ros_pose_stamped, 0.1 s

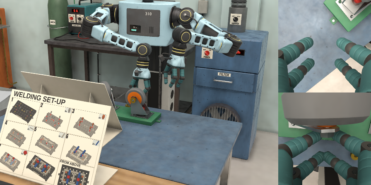R 373 100 905, 18 -1 -98, 9 -100 3, 12, tips 19 -11 129, 19 17 131, -19 4 129, -19 -6 130. L 413 280 1000, 11 -13 -99, -69 -72 1, 32, tips 18 24 131, 19 -24 131, -19 -24 131, -19 24 131. Base. Camera 1913 783 1495, -86 -38 -33, -41 91 1
right_pose: {position: {x: 0.3726, y: 0.1004, z: 0.9055}, orientation: {x: 0.995, y: 0.045, z: 0.092, w: 0.009}}
right_gripper: {position: 0.0116}
right_thumb: {thumb_x: 0.0188, thumb_y: -0.0107, thumb_z: 0.1292}
right_index: {index_x: 0.0186, index_y: 0.0171, index_z: 0.1313}
right_middle: {middle_x: -0.0186, middle_y: 0.0037, middle_z: 0.1294}
right_ring: {ring_x: -0.0186, ring_y: -0.0062, ring_z: 0.1297}
left_pose: {position: {x: 0.4134, y: 0.2795, z: 0.9999}, orientation: {x: 0.924, y: -0.373, z: 0.075, w: 0.038}}
left_gripper: {position: 0.0320}
left_thumb: {thumb_x: 0.0185, thumb_y: 0.0243, thumb_z: 0.1312}
left_index: {index_x: 0.0186, index_y: -0.0239, index_z: 0.1312}
left_middle: {middle_x: -0.0186, middle_y: -0.0241, middle_z: 0.1313}
left_ring: {ring_x: -0.0186, ring_y: 0.0242, ring_z: 0.1312}
base: {forward: 0.0000, left: 0.0000, turn_left: 0.000}

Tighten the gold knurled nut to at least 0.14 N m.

right_pose: {position: {x: 0.3687, y: 0.1071, z: 0.9059}, orientation: {x: 0.996, y: -0.007, z: 0.091, w: 0.014}}
right_gripper: {position: 0.0000}
right_thumb: {thumb_x: 0.0188, thumb_y: 0.0083, thumb_z: 0.1192}
right_index: {index_x: 0.0196, index_y: -0.0189, index_z: 0.1093}
right_middle: {middle_x: -0.0186, middle_y: -0.0263, middle_z: 0.1074}
right_ring: {ring_x: -0.0186, ring_y: 0.0238, ring_z: 0.1076}
left_pose: {position: {x: 0.4127, y: 0.2794, z: 1.0007}, orientation: {x: 0.922, y: -0.379, z: 0.077, w: 0.033}}
left_gripper: {position: 0.0319}
left_thumb: {thumb_x: 0.0183, thumb_y: 0.0236, thumb_z: 0.1316}
left_index: {index_x: 0.0186, index_y: -0.0243, index_z: 0.1315}
left_middle: {middle_x: -0.0186, middle_y: -0.0243, middle_z: 0.1313}
left_ring: {ring_x: -0.0186, ring_y: 0.0244, ring_z: 0.1313}
